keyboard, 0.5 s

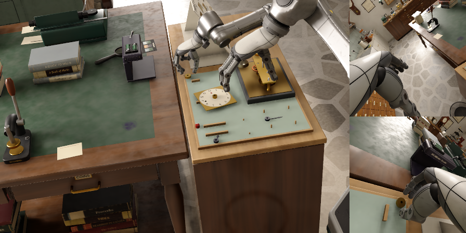R -89 1125 1786, 0 100 0, -97 0 25, 33, tips 15 26 134, 26 76 135, 7 75 135, -11 43 71. L 96 738 1101, 0 100 0, 100 0 9, 104, tips 9 10 133, 25 -112 135, 6 -113 135, -11 -113 131. Base. Camera 1172, -8 60 79, 99 13 0

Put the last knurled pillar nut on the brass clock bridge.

R> a3 f18 s3 x1 thumb 0 1 0 middle -1 -1 0
